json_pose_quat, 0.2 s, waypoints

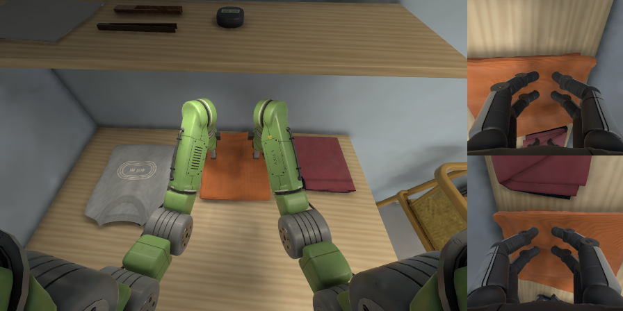R 569 -101 101, 26 0 -97, -97 0 -26, 19, tips 18 -18 147, 18 18 147, -18 17 147, -18 -17 147. L 569 91 100, 26 0 -97, 97 0 26, 19, tips 19 18 146, 18 -18 146, -18 -17 146, -18 18 146. Base. Head 0 54. Camera 108 0 711, 58 0 -82, 0 -100 0
{"right": {"position": [0.569, -0.101, 0.101], "rotation": [0.093, -0.700, 0.702, -0.094], "gripper": 0.019, "thumb": [0.018, -0.018, 0.147], "index": [0.018, 0.018, 0.147], "middle": [-0.018, 0.017, 0.147], "ring": [-0.018, -0.017, 0.147]}, "left": {"position": [0.569, 0.091, 0.100], "rotation": [0.094, 0.701, 0.701, 0.091], "gripper": 0.019, "thumb": [0.019, 0.018, 0.146], "index": [0.018, -0.018, 0.146], "middle": [-0.018, -0.017, 0.146], "ring": [-0.018, 0.018, 0.146]}, "base": [0.000, 0.000, 0.000], "head": [-0.001, 0.950]}

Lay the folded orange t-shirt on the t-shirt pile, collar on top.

{"right": {"position": [0.565, -0.101, 0.103], "rotation": [0.098, -0.699, 0.702, -0.096]}, "left": {"position": [0.565, 0.091, 0.102], "rotation": [0.096, 0.701, 0.700, 0.094], "gripper": 0.020, "thumb": [0.019, 0.018, 0.147], "index": [0.018, -0.018, 0.147], "middle": [-0.018, -0.017, 0.147], "ring": [-0.018, 0.017, 0.147]}, "base": [-0.057, 0.000, 0.000]}
